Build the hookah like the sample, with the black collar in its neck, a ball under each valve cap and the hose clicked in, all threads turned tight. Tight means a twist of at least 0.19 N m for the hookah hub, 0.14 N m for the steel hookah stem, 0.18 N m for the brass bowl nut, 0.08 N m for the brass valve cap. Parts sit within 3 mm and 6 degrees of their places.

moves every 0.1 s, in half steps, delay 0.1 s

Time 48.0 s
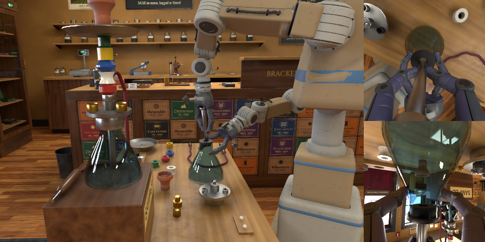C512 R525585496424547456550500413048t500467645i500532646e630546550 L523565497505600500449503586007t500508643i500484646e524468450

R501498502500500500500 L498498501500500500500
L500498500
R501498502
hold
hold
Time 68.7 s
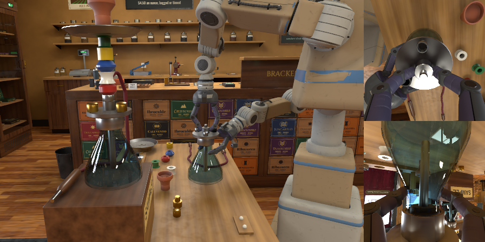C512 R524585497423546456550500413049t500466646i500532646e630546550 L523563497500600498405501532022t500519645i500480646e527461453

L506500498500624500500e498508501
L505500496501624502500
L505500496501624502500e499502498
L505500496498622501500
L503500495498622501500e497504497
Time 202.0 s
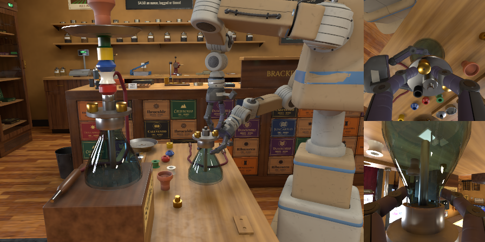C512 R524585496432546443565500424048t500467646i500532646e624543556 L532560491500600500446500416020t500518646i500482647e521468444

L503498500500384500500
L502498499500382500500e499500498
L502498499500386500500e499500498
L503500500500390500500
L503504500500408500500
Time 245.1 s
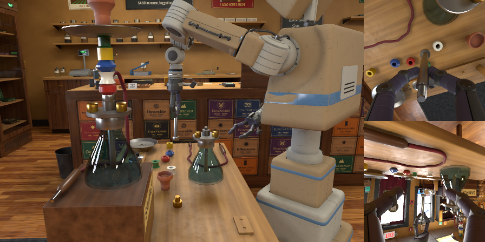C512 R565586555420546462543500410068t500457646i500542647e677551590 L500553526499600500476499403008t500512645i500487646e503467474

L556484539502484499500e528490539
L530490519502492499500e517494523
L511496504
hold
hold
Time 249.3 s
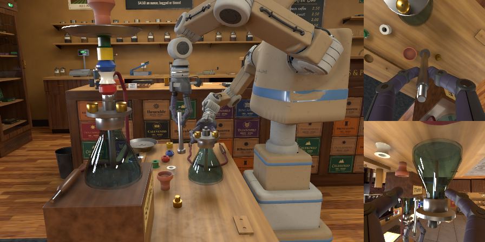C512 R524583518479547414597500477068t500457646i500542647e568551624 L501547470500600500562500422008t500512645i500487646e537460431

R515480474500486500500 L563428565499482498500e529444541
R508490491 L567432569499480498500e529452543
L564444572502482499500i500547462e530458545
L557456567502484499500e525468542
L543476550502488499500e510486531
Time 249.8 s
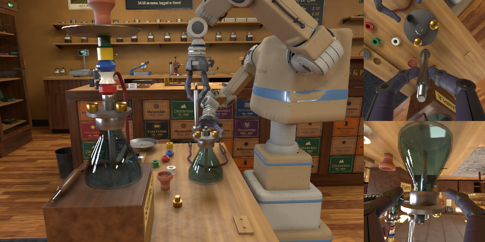C512 R527580514486547413599500485068t500457646i500542647e564551622 L517531487500600499574500433008t500512645i500487646e545448442

L527496532503492500500e499500517
L516502515
hold
L503498497502500499500
L502498499
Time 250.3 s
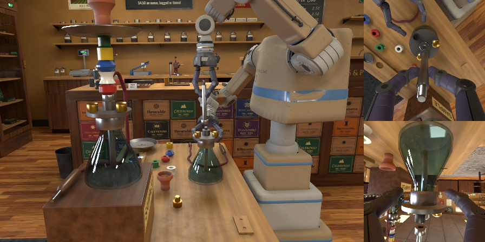C512 R526580514487547413599500485068t500457646i500542647e564551622 L522530493500600500577500436008t500512645i500487646e545448444

hold
hold
hold
hold
R502496496
hold
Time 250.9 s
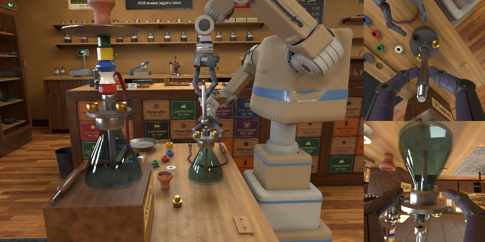C512 R526580514486547413599500485068t500457646i500542647e564551622 L522530493500600500577500436008t500512645i500487646e545448444

hold
R502498499 L503496497
hold
R498502486
R494510463
R492514444
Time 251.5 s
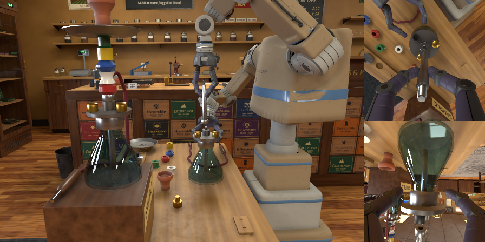C512 R526580511487547412599500485068t500457646i500542647e563552619 L522530493500600500577500436008t500512645i500487646e545448444

R494516437
R493514443
R495512451
R497508466
hold
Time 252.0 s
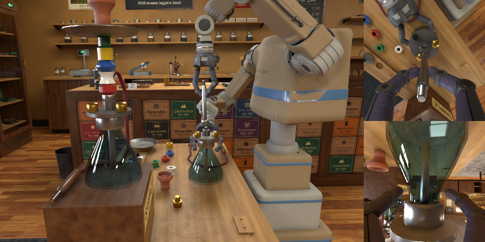C512 R524585497487547413599500485068t500457646i500542647e560556607 L522530493500600500577500436008t500512645i500487646e545448444

hold
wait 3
Lt500469481i500547461
hold
R501498502
hold
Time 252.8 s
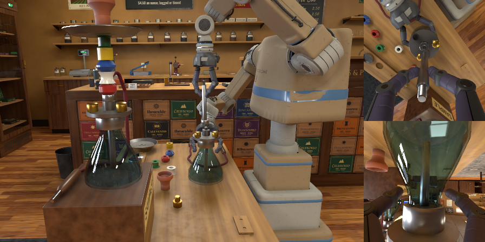C512 R524585497486547413599500485068t500457646i500542647e560556606 L522530493500600500577500436008t500512645i500487646e545448444

hold
Rt500506500i500494500
Rt500512500i500488500
Rt500512500i500488500
Rt500509499i500486498
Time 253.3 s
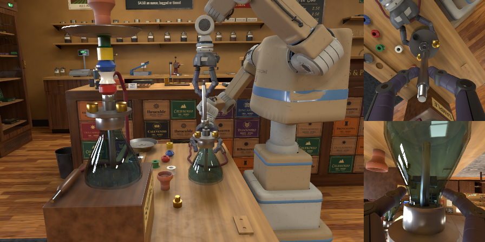C512 R524585497486547413599500485054t500465646i500536647e560556607 L522530493500600500577500436008t500512645i500487646e545448444

Rt500521494i500466489
Rt500535486i500449475
Rt500536485i500447473
R502498499t500538484i500447472
Rt500536486i500448475
R502502499t500534487i500450476
R502504499i500451477
Rt500533488i500451478
Ri500452478
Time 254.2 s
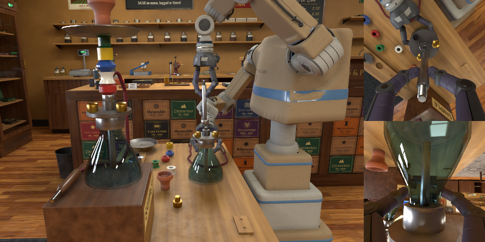C512 R523585497487546412599500485050t500468645i500534646e560556607 L522530493500600500577500436008t500512645i500487646e545448444

R502504499503500500500
hold
hold
L510500505501500502500
L515502511504500505500
L513504510
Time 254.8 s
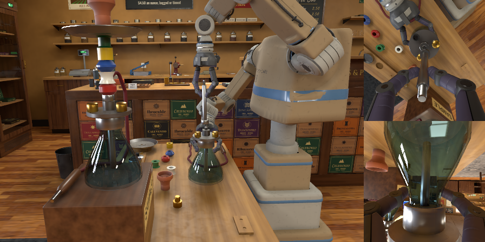C512 R523585497487547413599500485050t500468645i500534646e560556606 L522530494499600501577501436008t500512645i500487646e545448444

L510504505
L506508500
L504512499
L503516497
L502514499
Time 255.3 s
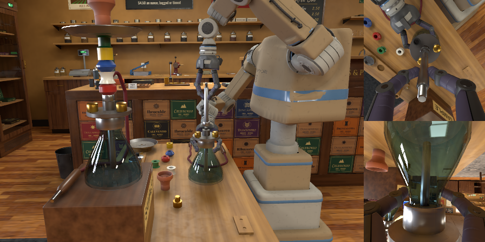C512 R523585497487547413599500485050t500468645i500534646e560556606 L524533495498600502577502436008t500512645i500487646e543450443

L502508499
hold
hold
R504504499 L503500497500526500500
L503500497500556500500
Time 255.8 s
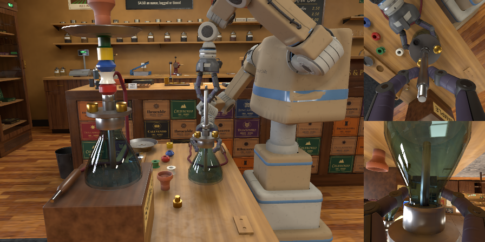C512 R523585497486547413599500485050t500468645i500534646e560556606 L524535495498600502576502436008t500512645i500487645e543450444

L503500497500586500500e508490501
L505500496500604500500
L506500498500612500500
L506500498500616500500e512488508
L504500499500618500500
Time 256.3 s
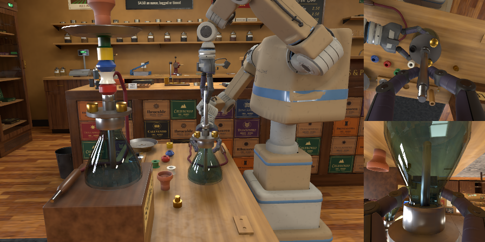C512 R523585497486547413599500484050t500467645i500534646e560556607 L523535495500600503504503400008t500512645i500487645e546447444

L504500499500616500500
L504500499500614500500e513486515
L504500499500614500500
L504500499500618500500
L504500499500614500500
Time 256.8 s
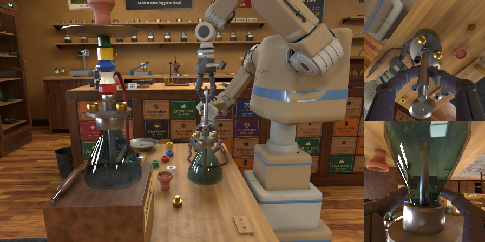C512 R523585497486547413599501484050t500467645i500534646e560556606 L523535495502600502417503444008t500512645i500487645e550443447

L504500499500614500500e518486521
L506500498500616500500
L506500498500616500500
L506500498500614500500
L504500499500618500500e509496516
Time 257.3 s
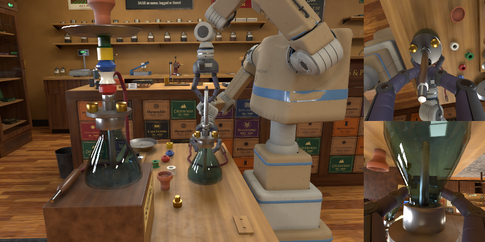C512 R523585497486547413599501484050t500467645i500534646e560556606 L523535495502600499405502531008t500512645i500487645e553440451

L506500498500614500500e501500510
L506500498500614500500e498502507
L506500498500616500500e495504504
L505500496500614500500
L505500496500614500500e500502503
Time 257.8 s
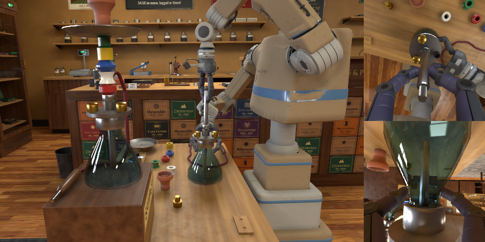C512 R523585497486547413599501484050t500467645i500534646e560556607 L523535496500600498487502599008t500512645i500487645e555439453

L505500496498616501500e498502501
L505500496498616501500e496504498
L505500496500618500500
L505500496499616498500e496502495
L503500495500608500500
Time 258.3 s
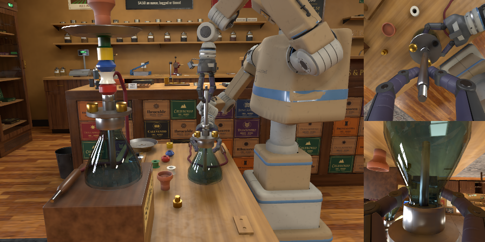C512 R523585497486547413599501484050t500467645i500534646e560556607 L523535496498600499578502563008t500512645i500487645e556439452

L503500495500594500500
L503500495500562500500
hold
hold
hold
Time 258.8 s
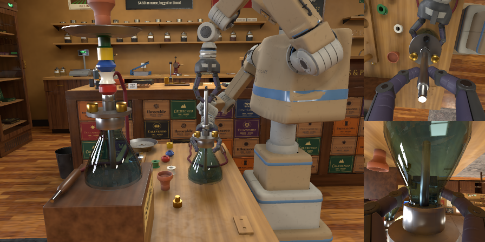C512 R523585498486547413599500485050t500467645i500534646e560556607 L524535496497600500599502513008t500512645i500487645e557438452

L503498497
hold
hold
L502498496
L503496497
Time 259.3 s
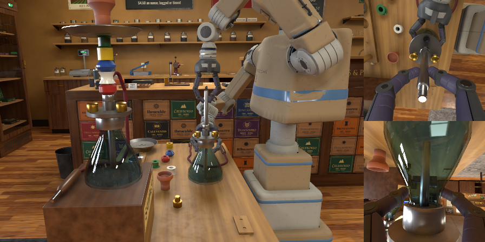C512 R523585498486547413599500485050t500468645i500534646e560556607 L524535496498600500599502513008t500512645i500487645e557438452

hold
hold
R505504496
hold
L502498496t500483492i500528484
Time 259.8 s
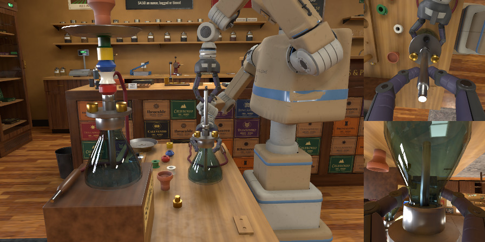C512 R523585497486547413599500485050t500467645i500534646e560556607 L524535496498600500599502513008t500512645i500487645e557438452

L503500495t500501500i500501500
Lt500502500i500498500
L505500493t500504500i500497500
Li500498500
hold
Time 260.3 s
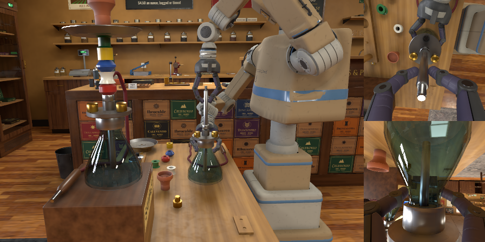C512 R523585497486547413599500485050t500467645i500534646e560556607 L524536495498600500599502513014t500515645i500484646e557438452

hold
hold
hold
hold
L502496499500486500500
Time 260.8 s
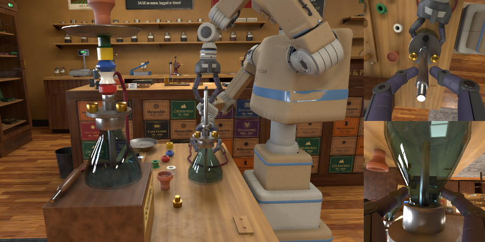C512 R523585497486547413599500485050t500468645i500534646e560556606 L524536495498600500599502513017t500517645i500483646e557438452

L502494499500460500500
L502494499500428497500t500502500i500499500
L502496499500404497500t500503501i500498500
L502498499502390499500
L502498499502388499500
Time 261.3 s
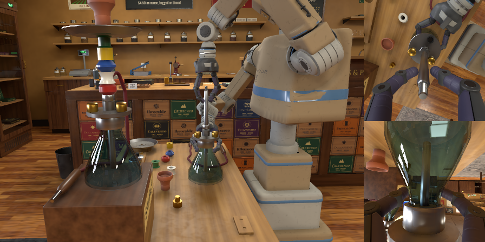C512 R523585497486547413599500485050t500468645i500534646e560556606 L524535495500600499577501564020t500519645i500482646e553441450

L502498499502384499500
L503498500500382500500e484514493
L503498500500384500500
L504498499500384500500
L502498499500384500500
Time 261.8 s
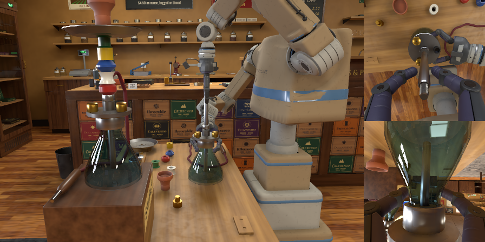C512 R523585497486547413599500485050t500468645i500534646e560556606 L524535495500600500486500599022t500519646i500481646e548445447

L502498499498382501500
L502498499498384501500e487512498
L503498497500384500500
L503498497500386500500
L502498499500386500500
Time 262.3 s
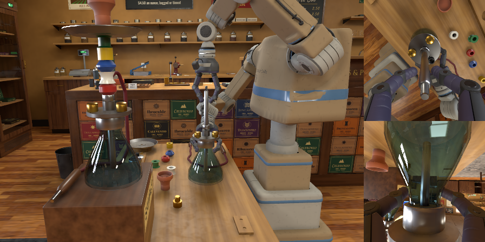C512 R523585497486547413599500485050t500468645i500534646e560556606 L524535495500600500407500538022t500519646i500481646e544448446

L503498500500382500500
L503498500500386500500e489514499
L502498499500386500500
L502498499500386500500e498502501
L503498500500382500500
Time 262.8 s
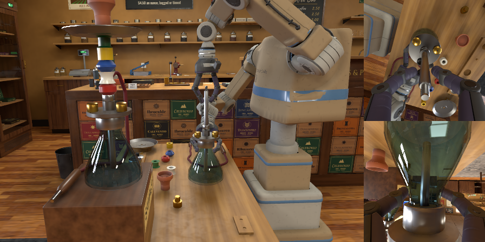C512 R523585497486547413599500485050t500468645i500534646e560556606 L524535495500600500420500440022t500519646i500481646e542452445

L504498499500384500500e503498503
L503498497500384500500
L502498499500384500500e501500502
L503498500500388500500e501498502
L502498499500394500500
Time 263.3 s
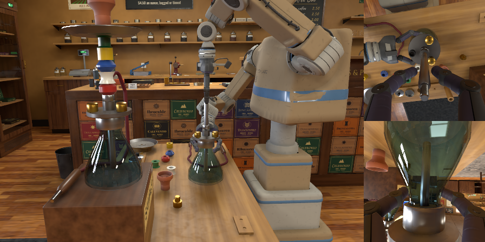C512 R523585497486547413599500485050t500468645i500534646e560556606 L524535495500600500512500401022t500519646i500481646e542451445

L503498497500422500500
L502498499500462500500
hold
L503498500
L504498499501500502500
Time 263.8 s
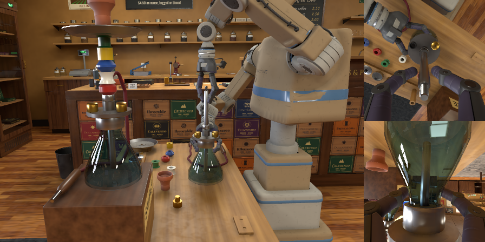C512 R523585497486547413599500485050t500468645i500534646e560556606 L524535495500600500554500416022t500519646i500481646e541453445

hold
L502498499
Lt500495500i500504500
L500498500500502500500
Lt500495500
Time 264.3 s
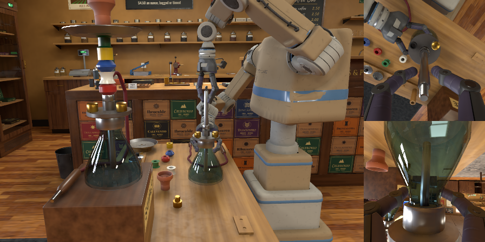C512 R523585497486547413599500485050t500468645i500534646e560556606 L524535495500600500554500416018t500517646i500482646e541453445

L503498500500502500500i500504500
Rt500532488i500453479 L503498500500504500500t500501500i500504501
L503498500500506500500
L502498499500520500500t500491497i500509496
L502498499500544500500t500476489i500528484e507490502
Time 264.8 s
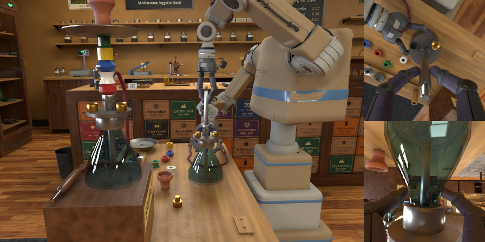C512 R523585497486547413599500485050t500468645i500534646e560556606 L524535496500600500550500414014t500517646i500486647e541453445

L503498497500572500500t500465479i500542468
L502498499500594500500t500464476i500545464
L500498500500610500500i500546464
L500496500501616502500t500465477e515482505
L500496500501616502500
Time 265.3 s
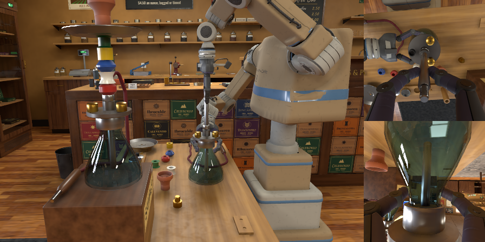C512 R524585497487547413599500485050t500468645i500534646e560556606 L524535495500600500477500403008t500513645i500488646e544449446

L501496502500616500500t500466478
L501496502500616500500
L500496503501614502500e519482510
L501496502501618502500
L503496503500614500500
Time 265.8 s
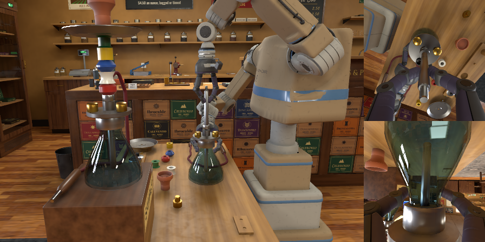C512 R524585497487547413599500485050t500468645i500534646e560556606 L524535495500600500405500469008t500512645i500488646e548445447

L503496503500614500500
L503496503501616502500
L503498503501616502500e519484513
L503498503500614500500
L504496502500614500500
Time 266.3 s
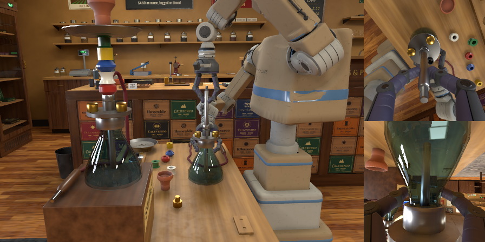C512 R523585497486547413599500485050t500468645i500534646e560556606 L523535495500600500424500565008t500512645i500488646e553441450

L503496500501616502500
L503498500501616502500
L503498500500618500500e505498506
L504496502500614500500e494504500
L504496502500616500500
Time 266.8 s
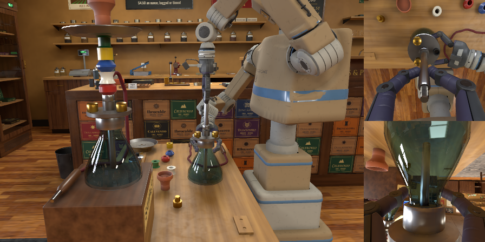C512 R523585497486547413599501485049t500468645i500534646e560556606 L523536495500600500516500599008t500512645i500488646e555439452

L504496502500616500500e497502500
L504496499500616500500
L504496499500610500500e495504497
L504496499500606500500
L503496497502580499500
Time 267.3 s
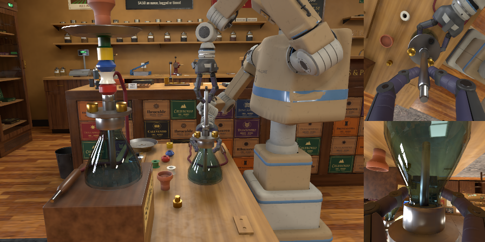C512 R523585497486547413599501485050t500467645i500534646e560556606 L523536496500600500592500538008t500512645i500488646e555439452

L503496497500540500500
hold
hold
hold
Lt500482491i500528485
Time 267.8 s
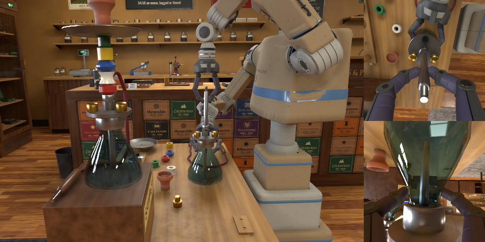C512 R523585497486547413599501484050t500467645i500534646e560556606 L523536496499600500599501512008t500512645i500488646e556439452

Lt500501500i500501500
Lt500502500i500498500
Lt500504500i500497500
Lt500504500i500497500
Lt500503500i500499499
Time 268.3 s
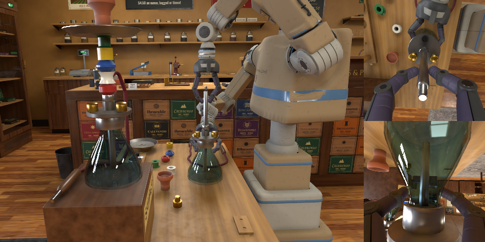C512 R523585497486547413599500484050t500467645i500534646e560556607 L523535496500600500599500512015t500515645i500484647e556439452

Lt500501500
hold
Li500499500
Lt500501500
L502498499500486500500i500498501
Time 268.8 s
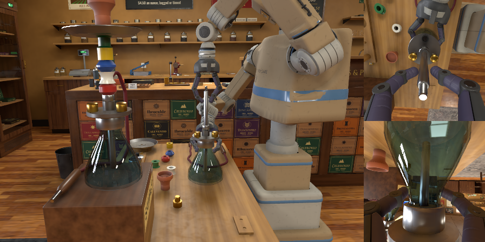C512 R523585497486547413599500485050t500468645i500534646e560556606 L524535495500600500599500513019t500518645i500482646e556439452

L502498499502460499500t500502501
L502498499502428499500
L502498499500402500500
L503498500498390501500
L503498500500386500500
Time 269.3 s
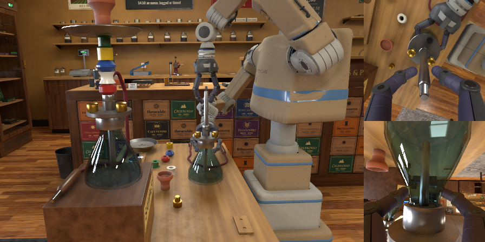C512 R523585497486547413599500485050t500468645i500534646e560556606 L523535496500600500577500563022t500520646i500481647e552441450

L502498499500384500500
L503498497500384500500e486512493
L503498497500382500500
L502498499500384500500
L502498499500384500500
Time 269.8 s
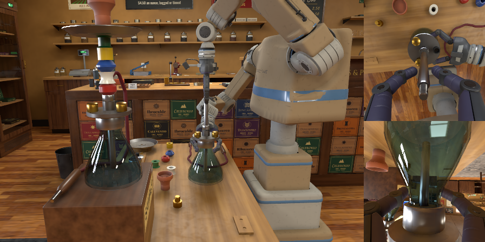C512 R523585497486547413599500485050t500468645i500534646e560556606 L523535495500600500485500599022t500520646i500481647e548445447

L503498500500384500500
L504498499500384500500
L502498499500386500500e487514498
L502498499500382500500
L503498497500384500500
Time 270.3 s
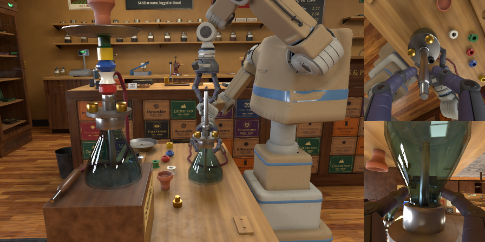C512 R523585497486547413599500485050t500468645i500534646e560556606 L523535496500600501412500547022t500520646i500481647e545448446

L503500497500382500500
L502498499499384498500
L503498500499384498500e497504505
L503498500500384500500
L504498499500384500500e500498500
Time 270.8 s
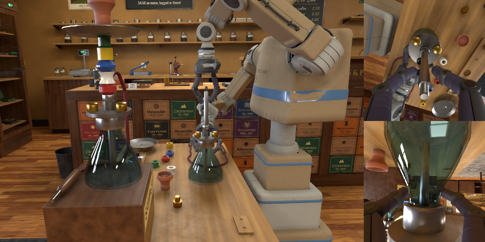C512 R523585497486547413599500485050t500468645i500534646e560556606 L523535496500600500415500448022t500520646i500481647e542452445

L502498499500382500500e501498502
L502498499500384500500
L502498499500386500500e500500500
L502498499500388500500
L504498499500394500500e500500500
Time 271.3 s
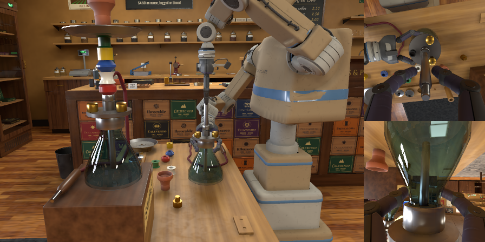C512 R523585497486547413599500485050t500468645i500534646e560556606 L523536496500600500501500400022t500520646i500481647e542452445

L504498499500420500500e504496499
L502496499501458502500
L502498499
hold
hold
